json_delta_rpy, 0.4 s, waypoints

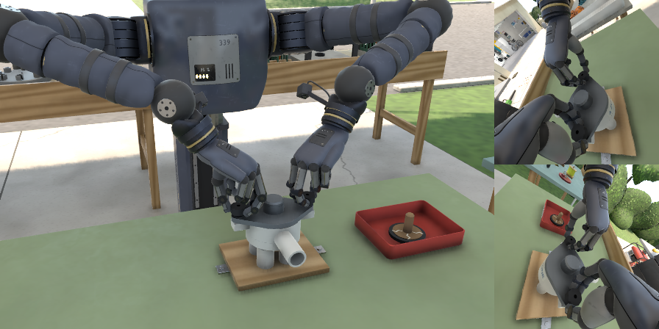R 511 -50 134, 0 0 -100, 43 90 0, 22, tips 15 28 124, 24 65 125, 6 65 125, -10 41 57, -22 41 52. L 507 87 134, 0 0 -100, -49 87 0, 21, tips 15 -29 124, 23 -65 125, 5 -65 125, -9 -41 57, -21 -41 52. Base. Camera 1221 -243 558, -87 26 -42, 28 96 0

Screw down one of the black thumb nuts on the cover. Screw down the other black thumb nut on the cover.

{"right": {"position": {"x": 0.0, "y": 0.6, "z": -0.3}, "rotation": {"roll": 0.0, "pitch": 0.4, "yaw": -30.5}, "grip": 0.07, "thumb": {"thumb_x": 3.3, "thumb_y": 23.3, "thumb_z": -7.9}, "index": {"index_x": -2.0, "index_y": -12.2, "index_z": -3.5}, "middle": {"middle_x": -1.1, "middle_y": -10.6, "middle_z": -4.5}, "ring": {"ring_x": 0.0, "ring_y": 2.0, "ring_z": -0.9}, "little": {"little_x": 0.2, "little_y": 0.4, "little_z": -0.8}}, "left": {"position": {"x": 0.0, "y": -0.4, "z": 0.2}, "rotation": {"roll": 0.0, "pitch": 0.1, "yaw": -30.9}, "grip": 0.06, "thumb": {"thumb_x": 1.0, "thumb_y": -26.2, "thumb_z": -9.1}, "index": {"index_x": -2.0, "index_y": 14.9, "index_z": -4.0}, "middle": {"middle_x": 0.0, "middle_y": 11.5, "middle_z": -4.5}, "ring": {"ring_x": -0.6, "ring_y": -1.5, "ring_z": -1.4}, "little": {"little_x": 0.2, "little_y": -0.4, "little_z": -0.4}}, "base": {"forward": -0.2, "left": 0.0, "turn_left": 0.0}}
